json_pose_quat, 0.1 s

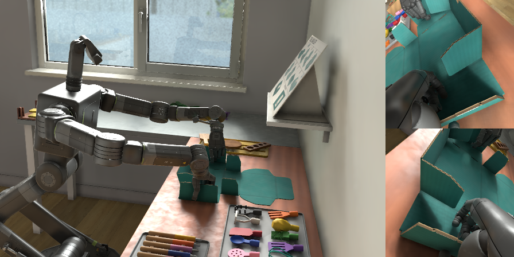R 611 -197 8, -1 -7 -100, 19 98 -7, 25, tips 19 19 106, 16 75 107, 6 43 75, -10 40 66, -21 39 60. L 634 173 12, -1 7 -100, -9 99 7, 25, tips 18 -20 106, 16 -75 108, 6 -44 74, -10 -40 66, -21 -39 60. Base. Camera 729 -1595 731, -10 95 -30, 99 12 4
{"right": {"position": [0.611, -0.197, 0.008], "rotation": [0.004, -0.096, -0.995, 0.034], "gripper": 0.025, "thumb": [0.019, 0.019, 0.106], "index": [0.016, 0.075, 0.107], "middle": [0.006, 0.043, 0.075], "ring": [-0.010, 0.040, 0.066], "little": [-0.021, 0.039, 0.060]}, "left": {"position": [0.634, 0.173, 0.012], "rotation": [0.001, 0.044, -0.998, -0.036], "gripper": 0.025, "thumb": [0.018, -0.020, 0.106], "index": [0.016, -0.075, 0.108], "middle": [0.006, -0.044, 0.074], "ring": [-0.010, -0.040, 0.066], "little": [-0.021, -0.039, 0.060]}, "base": [0.000, 0.000, 0.000]}

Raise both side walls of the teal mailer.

{"right": {"position": [0.614, -0.192, 0.013], "rotation": [0.003, -0.083, -0.996, 0.040], "gripper": 0.024, "thumb": [0.018, 0.020, 0.105], "middle": [0.007, 0.043, 0.074], "little": [-0.022, 0.039, 0.060]}, "left": {"position": [0.632, 0.165, 0.012], "rotation": [0.002, 0.040, -0.998, -0.042], "thumb": [0.017, -0.020, 0.105], "middle": [0.006, -0.044, 0.075]}}
